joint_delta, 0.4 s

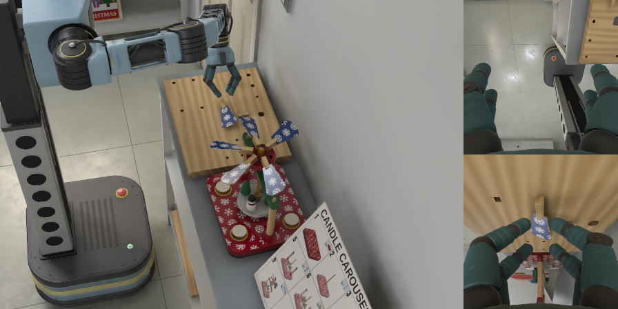R joints 91 -4 -118 69 91 -93 70, 473 -56 90, 1 -51 -86, 100 2 0, 21, tips 19 -19 131, 19 19 131, -19 19 131, -19 -18 131. L joints 111 65 -90 117 -73 103 -37, 402 255 319, 0 0 -100, 0 -100 0, 112, tips 19 66 131, 19 -66 131, -19 -66 131, -19 66 131. Torso joints 726. Base. Camera 125 -1450 1475, 17 63 -76, 97 -22 4

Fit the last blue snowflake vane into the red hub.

R501519498521494513504501t500500500i500500500m500500500r500500500 L500500500500500500500500 B500500500
